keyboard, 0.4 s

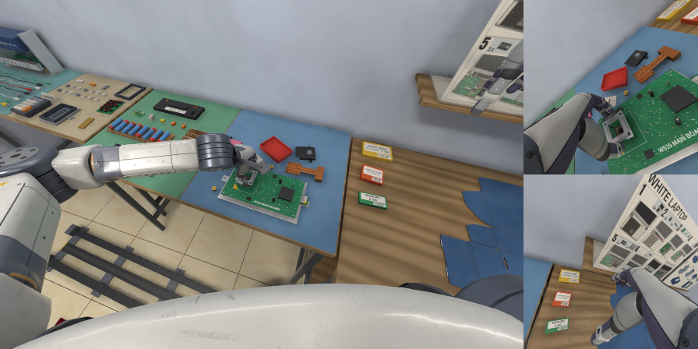R 416 197 325, 0 100 0, 73 0 68, 96, tips 15 -12 123, 21 106 124, 4 106 125, -13 107 122, -28 104 102. L -49 489 362, -1 100 0, -34 0 -94, 53, tips 15 -12 124, 24 -80 125, 6 -80 125, -10 -40 58, -21 -40 52. Base. Head -5 54. Camera 563, 0 81 59, 100 0 0

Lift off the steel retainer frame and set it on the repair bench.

L> a27 r3 w10 x15 ring -1 -1 -1 little 0 -1 -1
